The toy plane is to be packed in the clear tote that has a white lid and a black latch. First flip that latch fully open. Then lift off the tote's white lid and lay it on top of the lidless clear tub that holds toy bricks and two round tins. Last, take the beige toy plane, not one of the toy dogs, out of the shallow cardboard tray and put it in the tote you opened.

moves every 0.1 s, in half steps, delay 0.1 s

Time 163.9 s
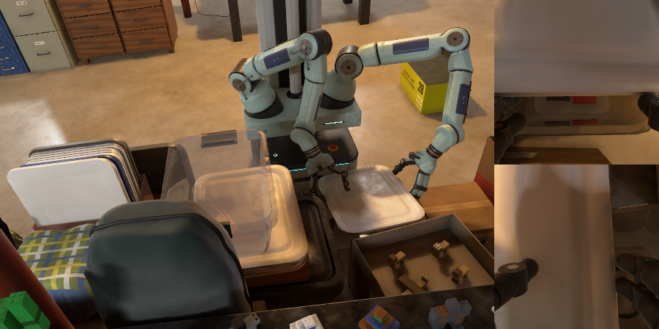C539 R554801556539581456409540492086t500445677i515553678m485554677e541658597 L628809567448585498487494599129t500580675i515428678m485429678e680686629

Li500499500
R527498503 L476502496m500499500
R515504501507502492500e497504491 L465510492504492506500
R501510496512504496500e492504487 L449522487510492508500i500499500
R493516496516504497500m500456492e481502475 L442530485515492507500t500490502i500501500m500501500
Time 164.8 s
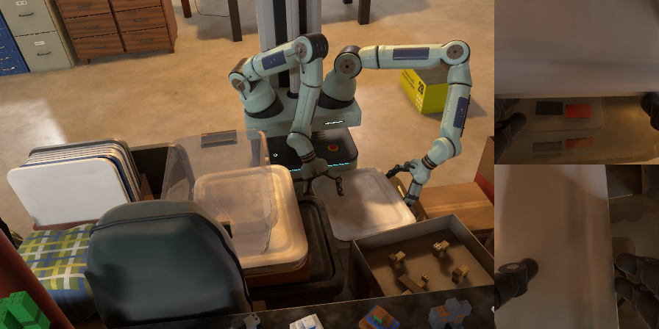C539 R546806554534587466407536499085t500445677i515553678m485553678e534658589 L619817564443581511491480597132t500583675i515428679m485430678e676698615

R507518498510504495500 L459526490508490503500t500486503i500502500m500501500
R515518499m500458492 L469524492
R521520501 L475522494502488501500
R524522504 L477522494
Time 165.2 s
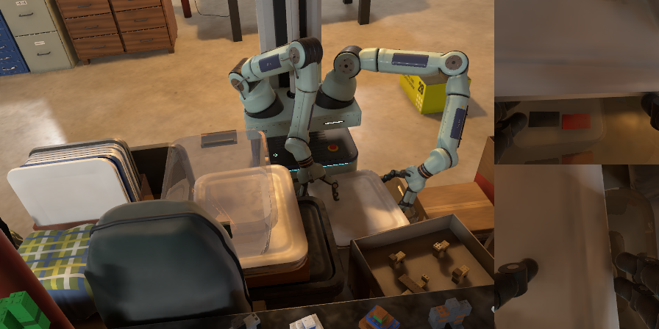C539 R542810553532590470406534502085t500445677i515553678m485552678e532661585 L615822564441579516493475597131t500583675i515430679m485431678e675703611

R524520504 L479520493t500487503i500499500
R524512504 L479514493t500488502m500499500
hold
R510500501m500460492 L485500495i500499500m500498500
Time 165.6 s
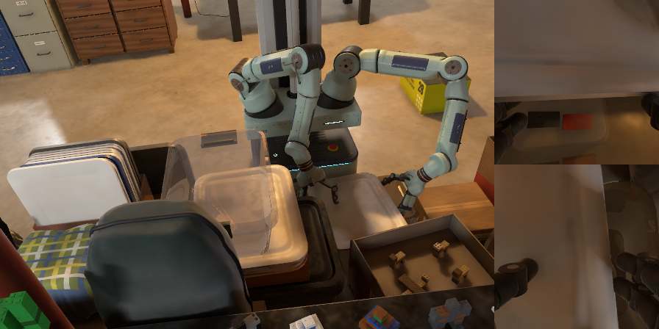C539 R542814553532590470406534502085t500445677i515553678m485552678e533664584 L615826564441579516493475596132t500584674i515429679m485430678e675706611

R494498500m500460493 L495498496t500489503
R485496499m500463493 L504494495i500498500
R486492497m500471494 L512486496t500489503i500499500
R486482497m500481495 L518470497t500489502i500501500m500501500
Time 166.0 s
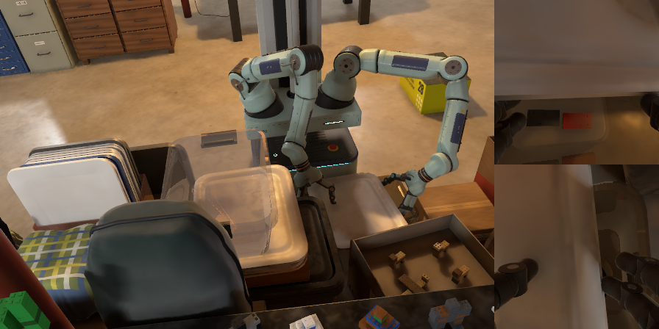C539 R538813553533589470406535502075t500445677i515553678m485532676e530664581 L617825564440579515492475596130t500581675i515428679m485429678e675705612

R484470497501502496500m500490497 L525452500t500490502i500502500m500502500
R480452496m500496499e453450501 L531434502t500492501i500503500m500503500
R476438496m500505502 L533422503t500502500i500499500m500498500
R482452498m500526505 L523440501i500498499
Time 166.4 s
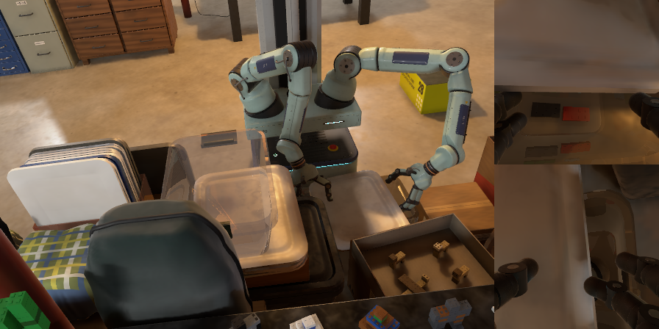C539 R535806553534589470407537503069t500445677i515553678m485519673e521654582 L622814564440579513488475596117t500569677i515430679m485431678e677694617

R492480499m500530505 L510474501
Rm500527503
hold
hold
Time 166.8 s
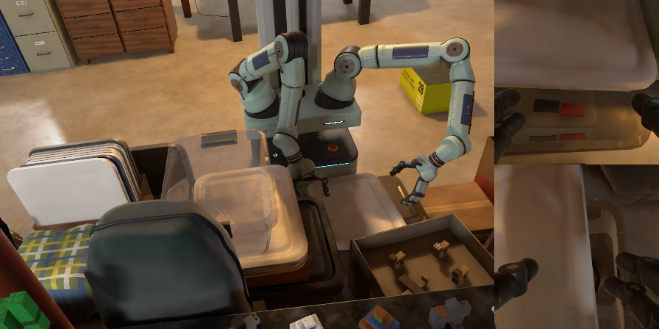C539 R533801552535589470407537503083t500445677i515553678m485549679e519652583 L624808564440579513487475596124t500574677i515428678m485428678e677692618

R491466503499500502500 L500456500499492497500t500495500i500504501m500502500e504464527
R481432506498498506500 L499412497497482497500t500492500i500507501m500505500
R478414509498498506500 L495396484493478496500t500489500i500510501m500509500
R480420508500500506500 L490412467494478498500t500494500i500499500m500504500
